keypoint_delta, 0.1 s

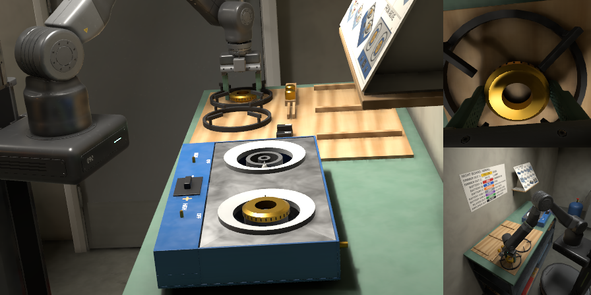R 13 572 2009, 0 100 0, 99 0 -10, 78. Base. Camera 1416, -3 34 94, 100 8 0

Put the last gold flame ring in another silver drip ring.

R497492503511500498491500500 B500500500
